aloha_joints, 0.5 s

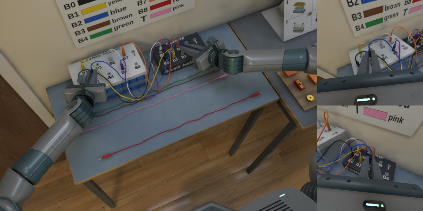R joints 98 45 -102 109 -142 46 70, 786 -162 102, 81 30 -50, 34 -94 0, 9. L joints 110 52 -108 110 -129 41 62, 777 221 165, 81 -30 -50, -34 -94 0, 9. Torso joints 570. Base. Camera 120 213 1101, 42 -16 -89, -40 -92 -3
[1.923, 0.899, -1.885, 1.915, -2.255, 0.719, 1.078, 0.07, 1.716, 0.792, -1.779, 1.909, -2.480, 0.802, 1.224, 0.07, 0.570, 0.000, 0.000, 0.000]

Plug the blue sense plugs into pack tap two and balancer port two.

[1.915, 0.900, -1.892, 1.917, -2.273, 0.714, 1.091, 0.00, 1.704, 0.792, -1.780, 1.906, -2.495, 0.798, 1.229, 0.00, 0.570, 0.000, 0.000, 0.000]
